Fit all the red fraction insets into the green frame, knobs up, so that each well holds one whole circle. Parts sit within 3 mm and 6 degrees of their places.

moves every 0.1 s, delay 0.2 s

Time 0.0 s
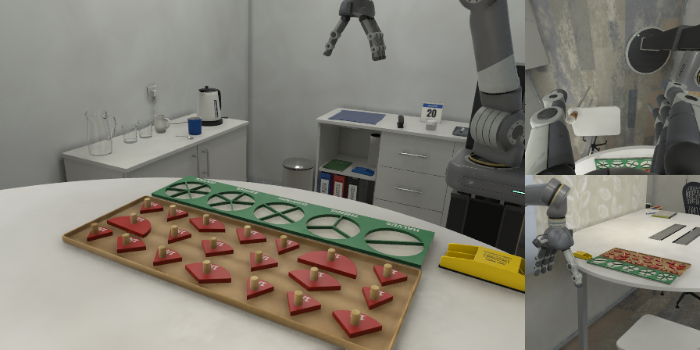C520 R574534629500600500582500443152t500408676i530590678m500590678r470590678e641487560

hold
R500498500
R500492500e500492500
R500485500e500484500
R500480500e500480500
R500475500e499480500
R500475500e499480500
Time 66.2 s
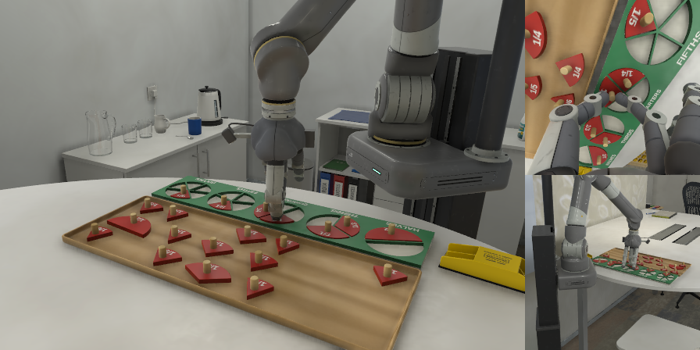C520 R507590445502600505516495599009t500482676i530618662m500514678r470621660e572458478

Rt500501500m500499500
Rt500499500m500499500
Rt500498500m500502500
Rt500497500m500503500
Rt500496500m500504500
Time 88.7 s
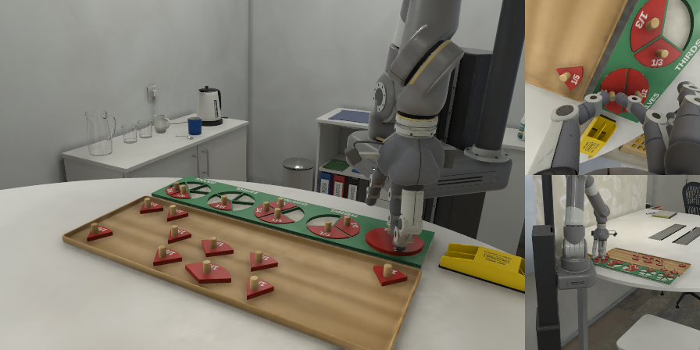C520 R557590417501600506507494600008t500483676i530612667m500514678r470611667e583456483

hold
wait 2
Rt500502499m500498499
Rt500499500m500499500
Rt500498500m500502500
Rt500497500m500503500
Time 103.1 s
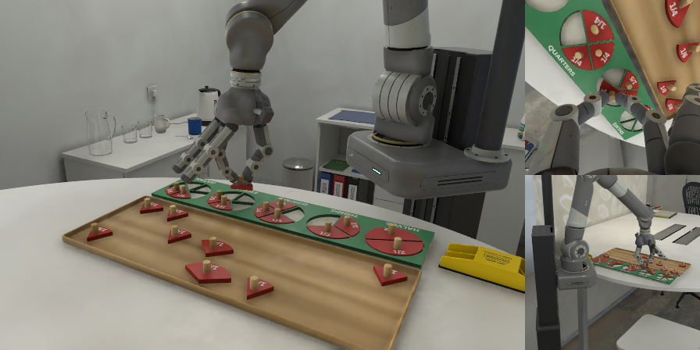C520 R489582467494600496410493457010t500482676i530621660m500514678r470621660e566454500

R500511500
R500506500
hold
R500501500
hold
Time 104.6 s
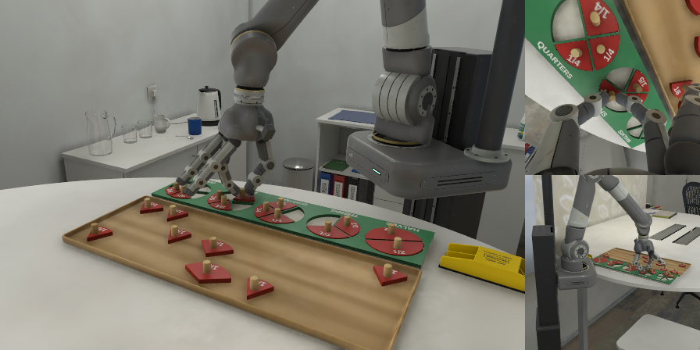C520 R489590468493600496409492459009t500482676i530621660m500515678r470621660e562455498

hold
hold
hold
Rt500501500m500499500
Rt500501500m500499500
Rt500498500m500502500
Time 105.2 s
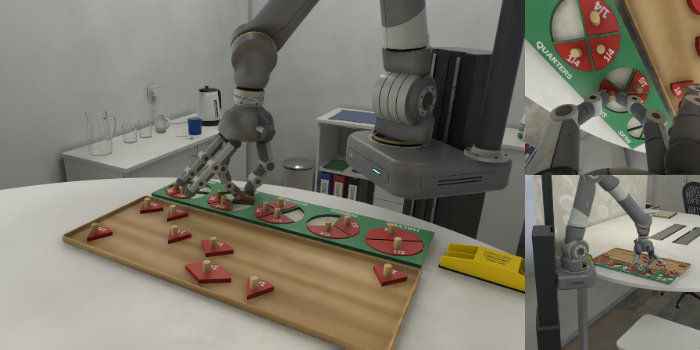C520 R489590468493600496409492459009t500482676i530621660m500515679r470621660e562455498

Rt500497500m500503500
Rt500495500m500504500
Rm500505500
Rt500498500i500502498r500502498
Rt500499500
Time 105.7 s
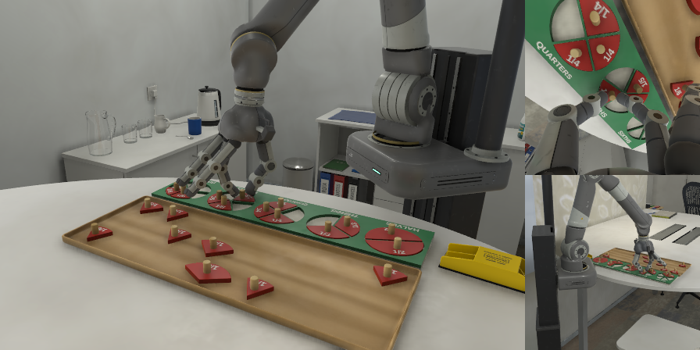C520 R489590468493600496409492459017t500478676i530621660m500519679r470621660e562455498

Ri500503497r500503497
hold
R500498500i500505496m500500499r500505496
R500495500
R500490500
R499485499i500501499r500501499
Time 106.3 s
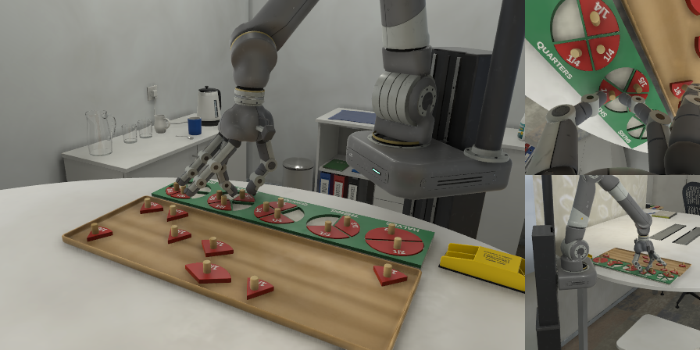C520 R489589468493600496409492459020t500477676i530624658m500521678r470624658e563455499

R492486490500495500500
R483491476500488500500
R474496463501482499500
R468499456501479499500
R466501453501477500500
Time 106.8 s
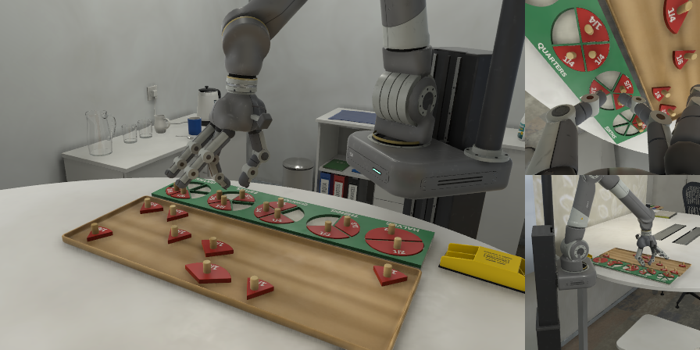C520 R482583458494600495418492444020t500477676i530625657m500521678r470625657e559456495

R466500453500476500500e468518471
R467500454500477500500
R469501457500479500500
R476503467500484500500
R486505482499491501500
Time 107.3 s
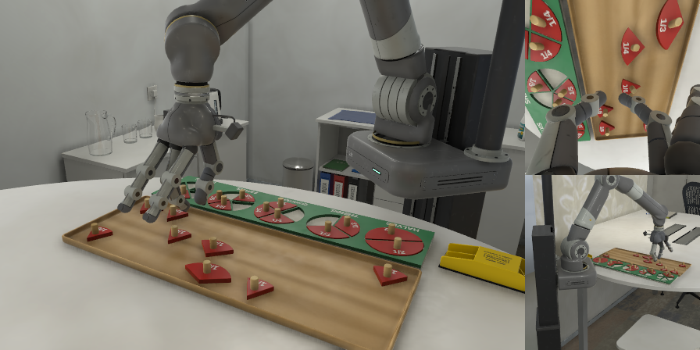C520 R464583432498600495450495414020t500477676i530625657m500521678r470625657e541467479

R495505493499496501500
R499503499
R500502500
hold
hold
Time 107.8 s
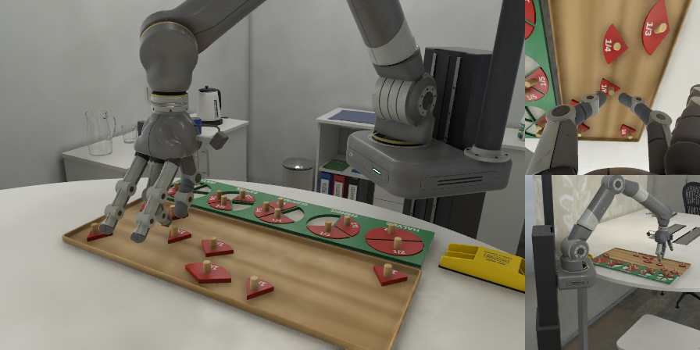C520 R460586427498600495457494410020t500477676i530625657m500521678r470625657e536471476

hold
R500500501
R500502501
R500506501
R501510501t500502500i500499501m500499500r500499501
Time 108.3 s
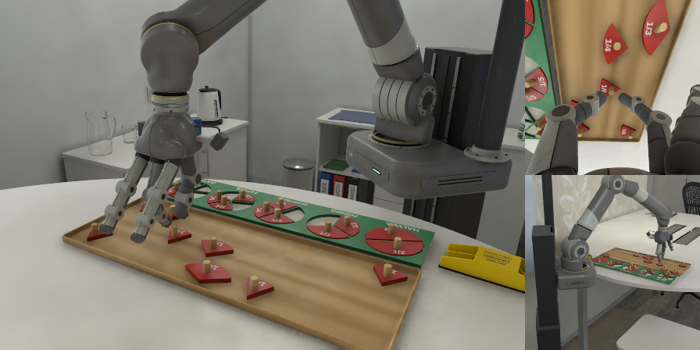C520 R460586427498600495457494410020t500477676i530625657m500521678r470625657e536471476

R500511500i500497503r500497503
R500509500i500499500r500499500
R501506500i500499501m500499500r500499501
R500503500t500505500i500501499m500496500r500501499
R500501500
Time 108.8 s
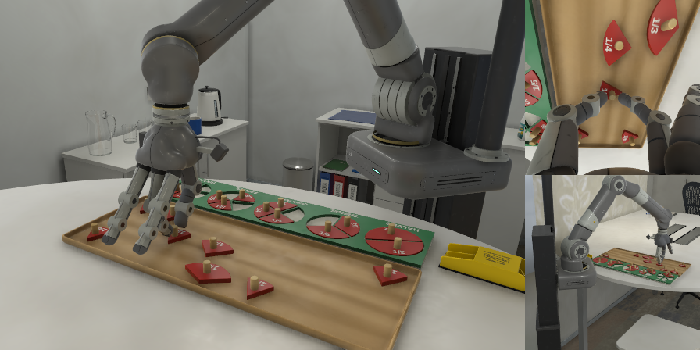C520 R460591427498600495457494410018t500479676i530621660m500520678r470621660e535472475

Rt500505500i500503497m500496500r500503497
Rt500505500m500496500
Rt500501500m500499500
Ri500502498m500499499r500502498
R500497500i500501499r500501499
R500493500t500502499i500501499m500497499r500501499
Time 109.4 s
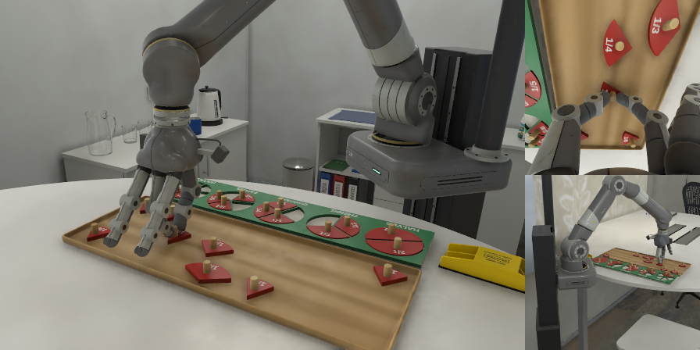C520 R460591427498600495457494410010t500484676i530621660m500517678r470621660e535472475

R500485502i500501499r500501499
R500478506500502500500
R502478518500508500500
R503486536500516500500r500502498
R504493550500523500500i500502498
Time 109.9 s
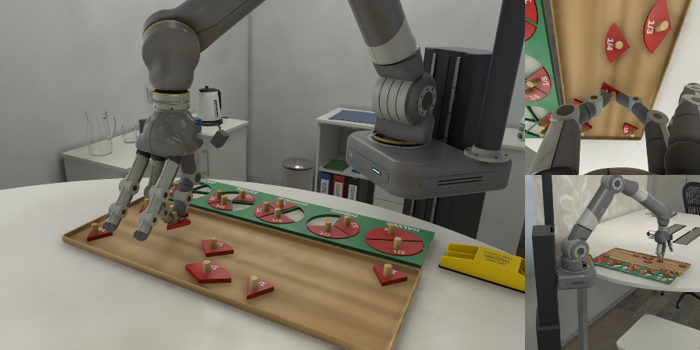C520 R461583431497600495452494412009t500484676i530619662m500516678r470619662e539468479

R505497556500526500500
R505499558500526500500
R505500558500526499500
R504500556500526499500
R504500554501525500500
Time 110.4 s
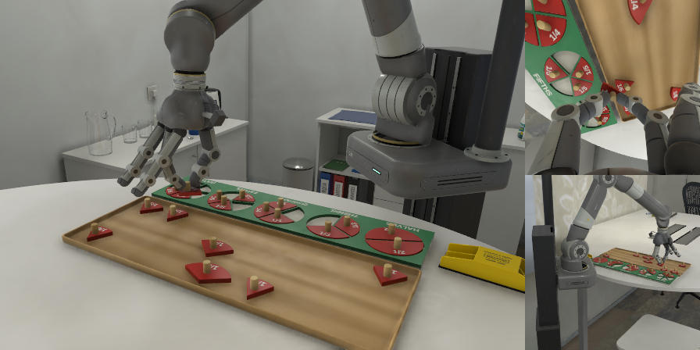C520 R463581461495600496417493445009t500484676i530617664m500516678r470617663e547461490

R504502543501520500500
R502505525501511499500
R500510511501505499500
R500514503
R500513500
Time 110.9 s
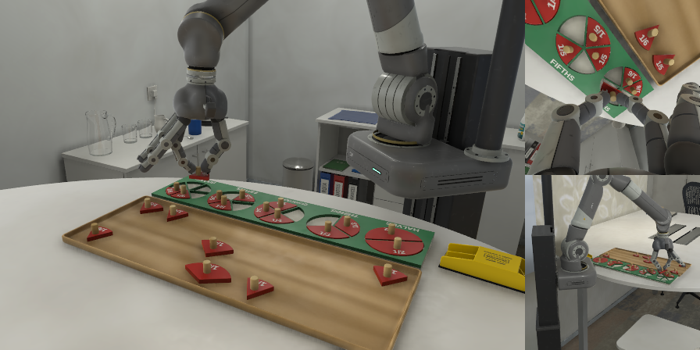C520 R464583481494600498404494473009t500484676i530617664m500516678r470617663e549459495

R500508500
R500504500
hold
hold
hold
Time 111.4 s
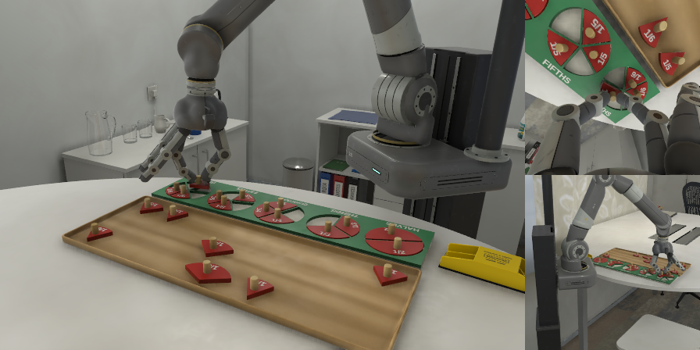C520 R464588481494600499404494473009t500484676i530617664m500516678r470617663e547460494

R501501500
R502502500499500500500
R501502500
R500502501
R500503501
R500504500
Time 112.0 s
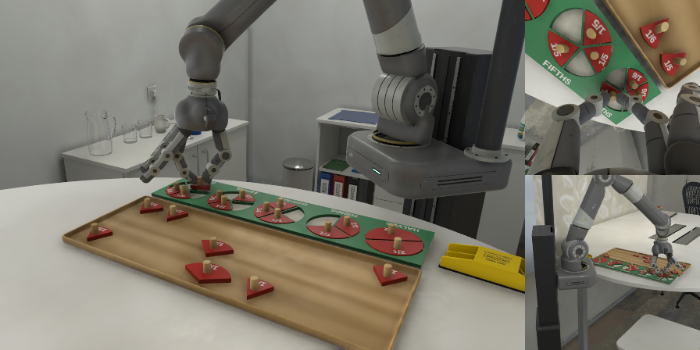C520 R465588481494600498404494473009t500484676i530617664m500516678r470617663e547460494

R500504500
hold
R500501500
hold
hold
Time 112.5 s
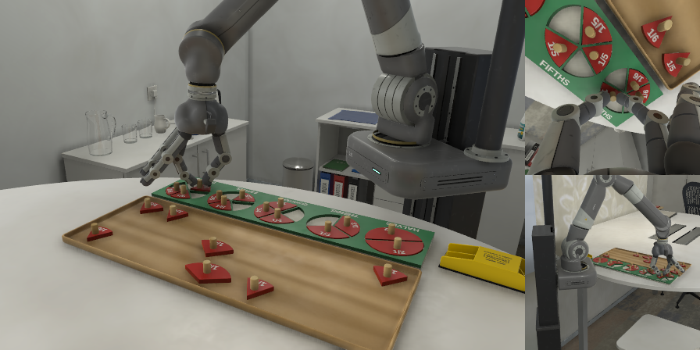C520 R465590481494600498404494473009t500484676i530617664m500516678r470617663e546461494

Ri500503497m500498500r500503497
Rt500501500i500501499m500499500r500501499
Rt500499500i500501500m500501500r500501500
Rt500497500m500502500
Rt500496500m500504500
Rt500496500i500501500m500504500r500501500
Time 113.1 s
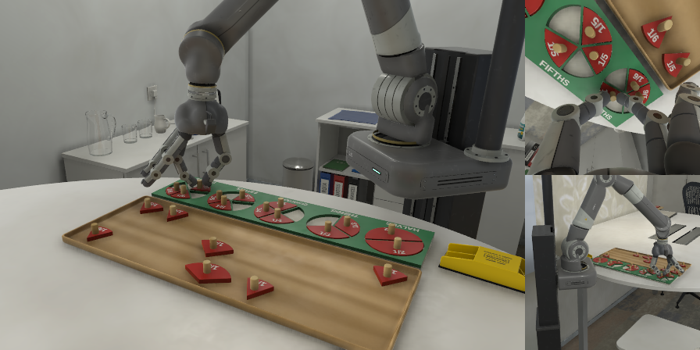C520 R465590481494600498404494473011t500483676i530616665m500517678r470616665e546461493

Rt500495500i500504497m500502500r500504497
Ri500505496r500505496
Rt500498500i500505495r500505495
Ri500505495r500505496
Ri500504496
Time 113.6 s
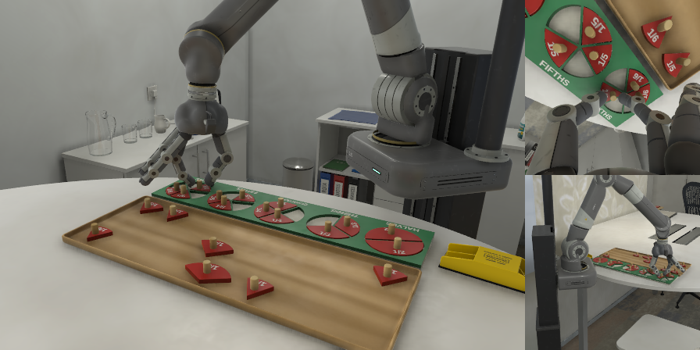C520 R465590481494600498404494473020t500477676i530620661m500521678r470621661e546461493

R500497500i500503497r500505496
R500493500i500503497
R500487499500499500500
R499484495500496500500i500503497r500501499
R495488482500486500500i500503497
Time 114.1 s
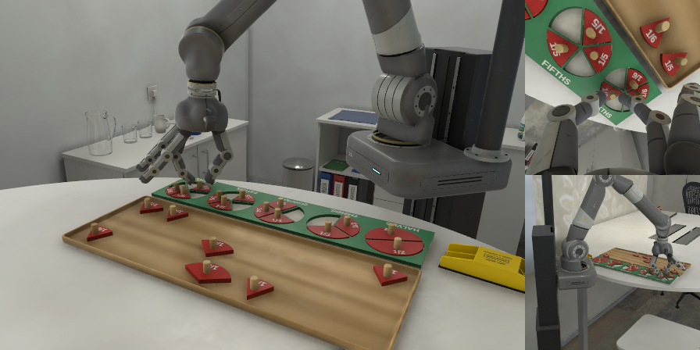C520 R465587481494600498404494472020t500477676i530618663m500521678r470624657e548460494

R490494467501475500500
R486498456501468500500i500505496
R485500451500464500500e482511484
R486501453500463500500e481513483
R488502458500467500500i500505496
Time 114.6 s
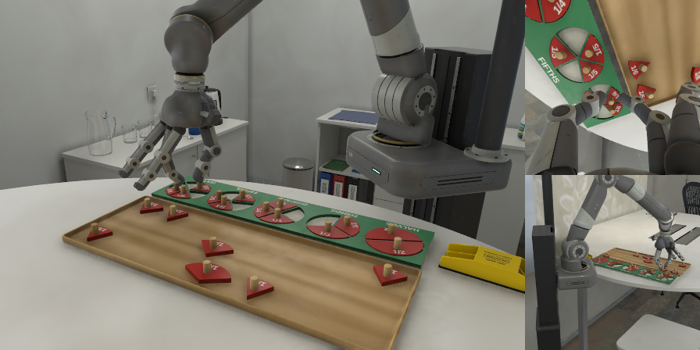C520 R459583462496600496429494430020t500477676i530618663m500521678r470625657e543463489

R492504472499479500500i500504496
R496506487499490501500
R498504497i500504496
R500502500
hold
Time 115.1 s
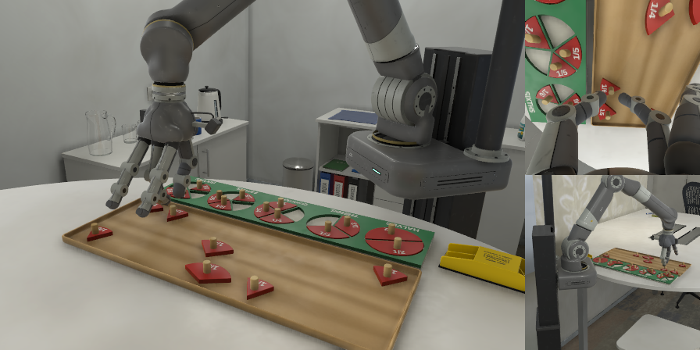C520 R455585449497600495458494409020t500477676i530620661m500521678r470625657e537467485

hold
hold
R500504501
R500509501t500501500i500503497m500499500
R500511500t500502499i500502498m500497499r500498502
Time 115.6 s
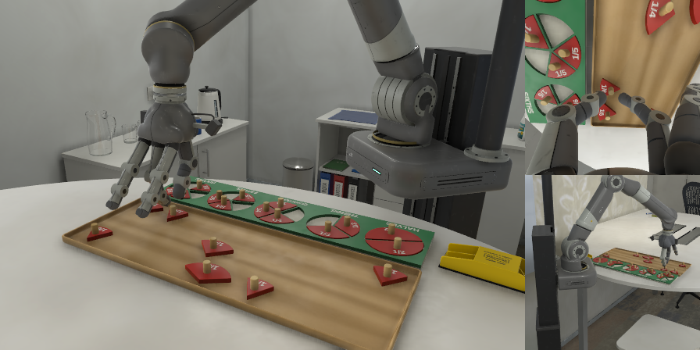C520 R455586449497600494458494410020t500477676i530621660m500521678r470625657e536468485

R500511500t500501500i500503497m500499500r500500499
R500508500t500501500i500503497m500499500
R500504500t500501500
Ri500503497r500505496
Rr500505496
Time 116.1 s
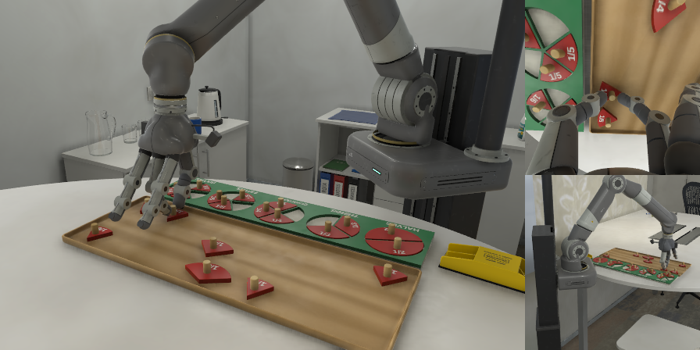C520 R455591449497600494457494410017t500479676i530619662m500519678r470620661e535469484

R500500500t500504500i500506495m500496500r500504496
Rt500505500m500495500
Rt500505500m500495500
Rt500505500i500503497m500495500
Rt500501499i500501499m500498499
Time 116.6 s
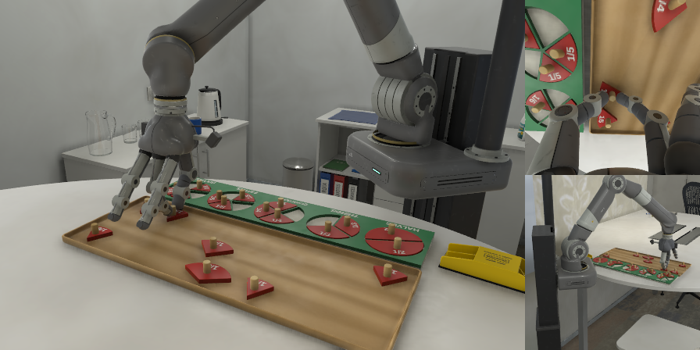C520 R455591449497600494457494410010t500483676i530624658m500515678r470624657e535469484

Ri500499500r500498502
R500499500r500496503
R500495500i500500499r500496504
R500489501
R501481504
R501477509500499499500
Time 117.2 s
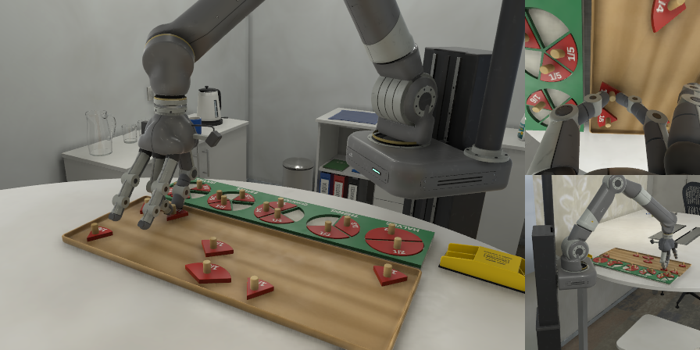C520 R455590449497600494458494410010t500482676i530617663m500515678r470621660e536468485

R503482524500496499500
R505490539500494500500
R506496549500493500500
R506499552500493500500
R506500550500493499500
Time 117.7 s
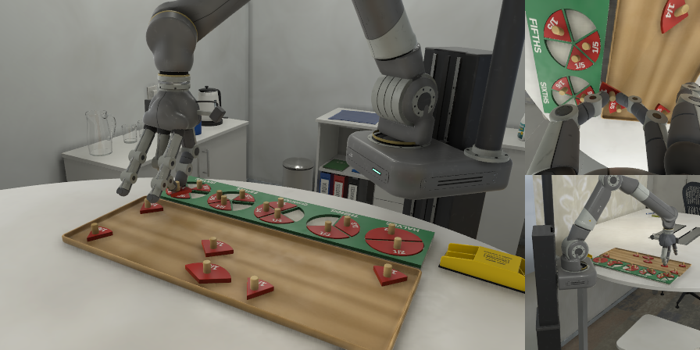C520 R457581462497600494464493407010t500482676i530617664m500515678r470620661e541463493

R506501545501493499500i500505496r500501499
R504503531501495500500
R502507516
R500511505r500499501
R500514501
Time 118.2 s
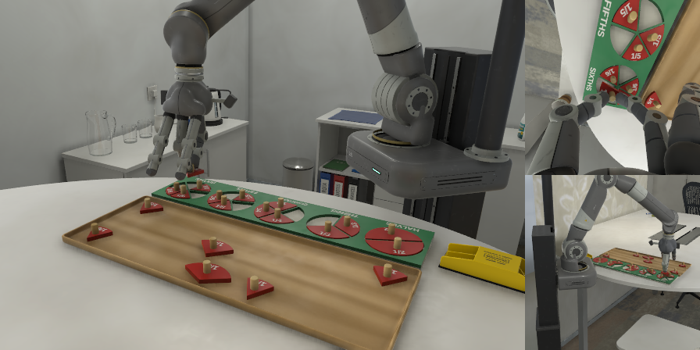C520 R460582485498600494475493403010t500482676i530620661m500515678r470621660e544461501

R500512500
R500507500t500501500r500501499
R500502500500499500500
hold
Rr500499500
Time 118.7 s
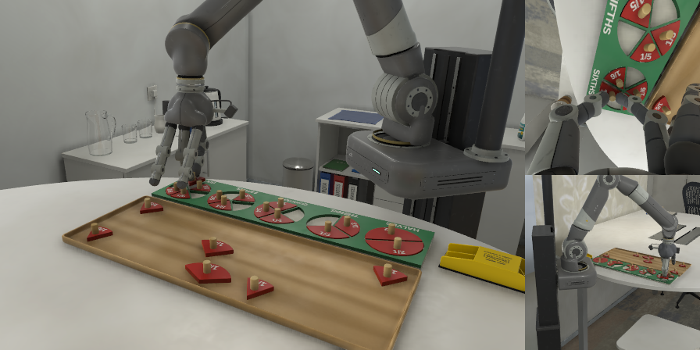C520 R460588485499600494475494403010t500482676i530621660m500515678r470620661e541462500

Rr500498501
Rr500498502
R500501500
R500502500500500501500r500499501
R500502500r500501499
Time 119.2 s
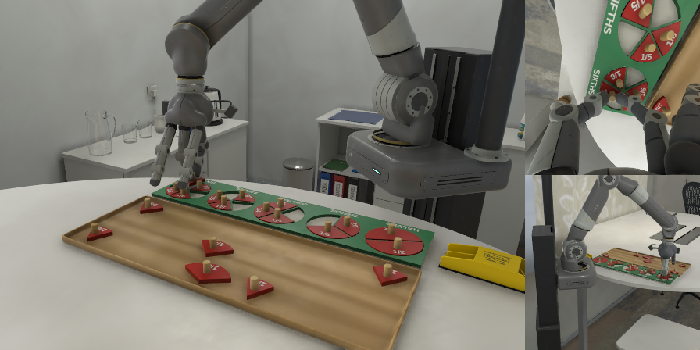C520 R460588485499600494476494403010t500482676i530621660m500515678r470620661e541462500

R500503500
R500504500
R500505500
R500504500
hold
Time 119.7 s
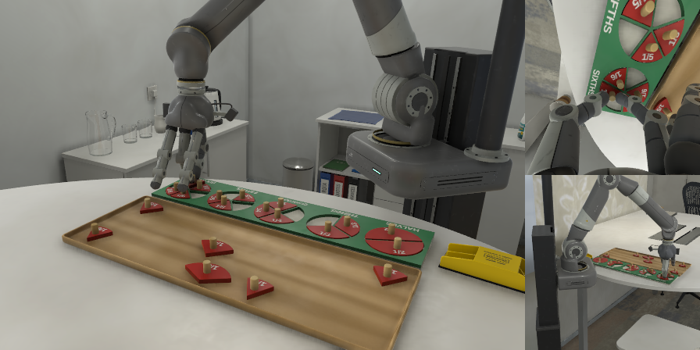C520 R460589485498600494476494403010t500482676i530621660m500515678r470618663e540462500

hold
hold
Rt500501500m500499500r500502498
R500501500t500501500m500499500r500501500
Rt500498500m500502500
Rt500497500m500503500r500501499
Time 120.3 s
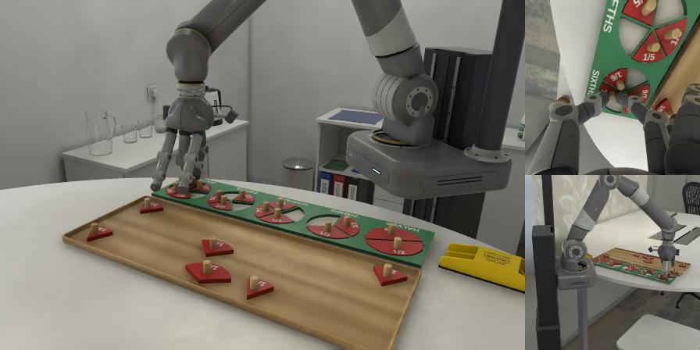C520 R460590485498600494476494403010t500482676i530621660m500515678r470617664e540463500

Rt500495500m500505500r500500501
Ri500501499r500501500
Ri500502498r500504497
Rt500499500
R501498500i500503497r500505496
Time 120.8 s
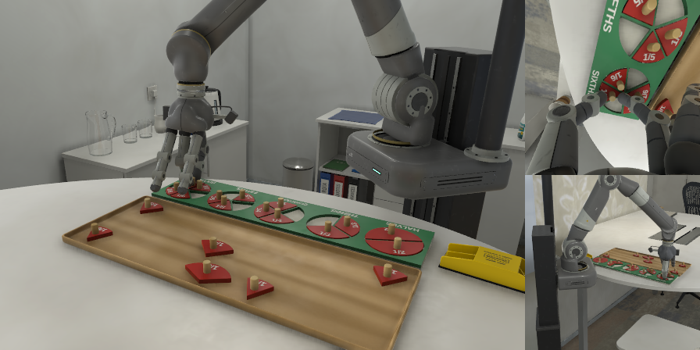C520 R460590485498600494476494403019t500478676i530621660m500520678r470618663e540463500

R501494500i500504496r500503497
R500489500i500505496r500503498
R498485498r500502498
R493485490500503500500
R485490477500508500500
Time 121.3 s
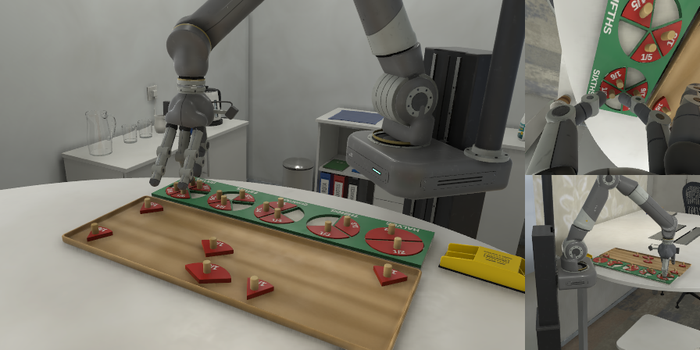C520 R460586485498600494476494403020t500477676i530623658m500520678r470623659e542461500

R477496466500512499500
R472499458500514499500
R471501457500514500500e479517474
R473501459500513501500
R479503468500510501500
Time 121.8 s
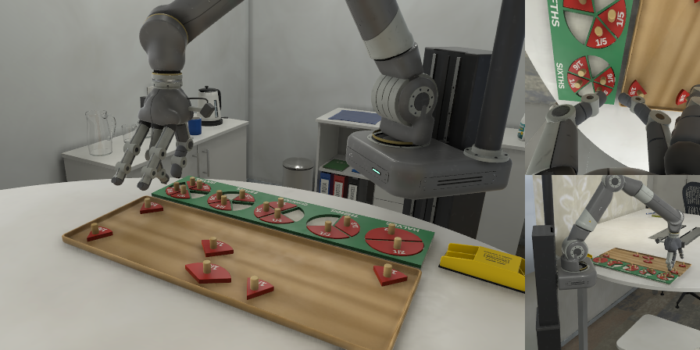C520 R447583466498600495455494411020t500477676i530625657m500520678r470624657e534468491

R488506483499506500500
R495505494
R499503499
R500501500500500501500
hold
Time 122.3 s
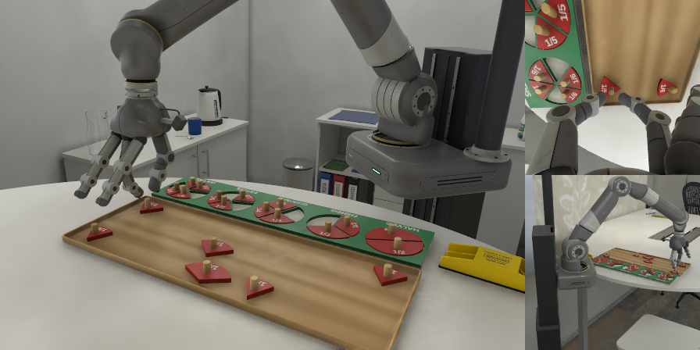C520 R441586457497600495446494416020t500477676i530625657m500520678r470624657e528473485

hold
hold
R500505501
R500509501t500501500m500499500
R500511500t500502499i500497502m500497499r500498502
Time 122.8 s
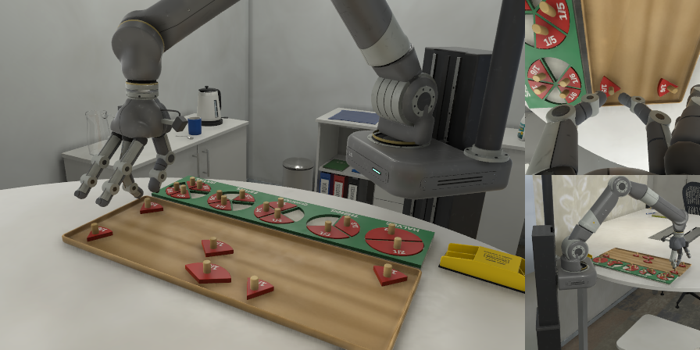C520 R441586457497600495446494416020t500477676i530625657m500520678r470624657e528473485

R500511500t500501500i500499500m500499500r500501500
R500508500t500502499i500498502m500498499r500498501
R500504500t500503500i500502499m500497500r500501499
Rt500504500m500495500r500501499
Rt500504500
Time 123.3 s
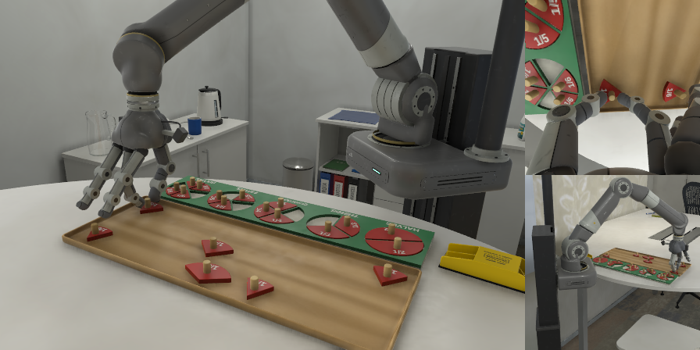C520 R441591457497600495446494416016t500479675i530624657m500518678r470621660e526475484

Rt500504500m500496500
Rt500504500m500495500
Rt500501500m500498499r500502498
Ri500499501r500500499
R500495501t500500499i500498502
R501489501r500501499
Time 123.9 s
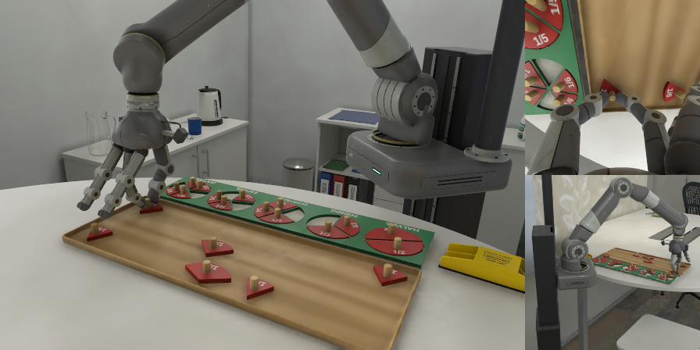C520 R441591457497600495446494416009t500482676i530624658m500515678r470621660e526474484

R504481502500499500500r500503498
R510477503500495500500
R527482509500487500500i500499501
R545490516500479500500
R555495519500474500500
